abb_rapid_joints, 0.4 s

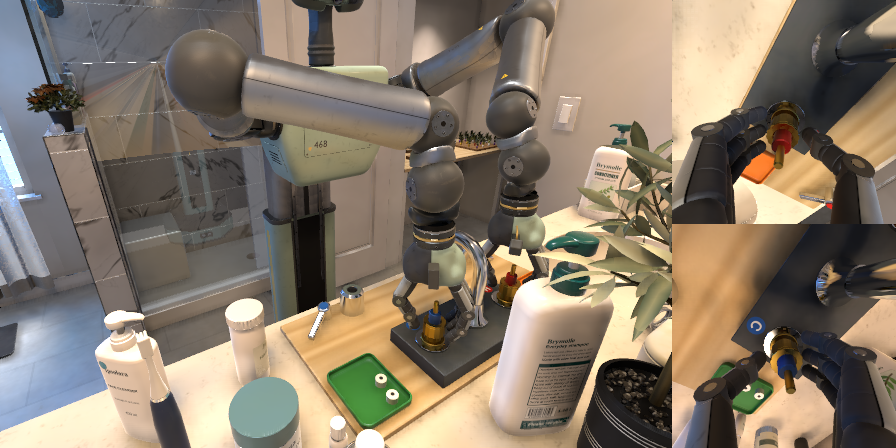R joints 107 24 -111 97 -70 11 119, 557 -94 81, 6 6 -100, 72 69 9, 41, tips 0 -30 145, 23 28 146, 0 29 147, -23 28 147. L joints 122 13 -134 99 -53 21 -160, 557 111 81, 7 5 -100, -88 -47 -8, 41, tips 0 30 145, 23 -28 146, 0 -29 147, -23 -28 147. Torso joints 756. Base. Camera 863 -468 467, -77 48 -41, 53 85 -1
T_ROB_R: MoveAbsJ [106.7,24.0,-110.6,96.9,-70.2,10.8,119.3], vmax, fine, tool0;
T_ROB_R: g_MoveTo 41.0;
T_ROB_R: Set_thumb [0.0,-29.9,145.2];
T_ROB_R: Set_index [23.0,27.9,146.3];
T_ROB_R: Set_middle [0.0,28.8,146.9];
T_ROB_R: Set_ring [-23.0,27.7,146.7];
T_ROB_L: MoveAbsJ [121.9,13.2,-133.8,99.2,-52.9,20.9,-159.8], vmax, fine, tool0;
T_ROB_L: g_MoveTo 41.4;
T_ROB_L: Set_thumb [0.0,30.4,145.2];
T_ROB_L: Set_index [23.0,-28.0,146.4];
T_ROB_L: Set_middle [0.0,-28.7,147.0];
T_ROB_L: Set_ring [-23.0,-28.3,146.9];
Set_torso [756.1];
Set_base [0.0,0.0,0.0];

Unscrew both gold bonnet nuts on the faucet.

T_ROB_R: MoveAbsJ [106.7,23.9,-110.6,96.9,-70.1,10.9,118.8], vmax, fine, tool0;
T_ROB_R: g_MoveTo 29.7;
T_ROB_R: Set_thumb [0.0,-23.9,145.2];
T_ROB_R: Set_index [23.0,23.4,146.9];
T_ROB_R: Set_middle [0.0,22.8,146.9];
T_ROB_R: Set_ring [-23.0,22.5,146.8];
T_ROB_L: MoveAbsJ [121.8,13.5,-133.7,99.3,-52.9,20.9,-159.5], vmax, fine, tool0;
T_ROB_L: g_MoveTo 29.9;
T_ROB_L: Set_thumb [0.0,24.4,145.2];
T_ROB_L: Set_index [23.0,-23.0,146.4];
T_ROB_L: Set_middle [0.0,-22.7,147.0];
T_ROB_L: Set_ring [-23.0,-22.3,146.9];
Set_base [-0.1,0.1,0.0];
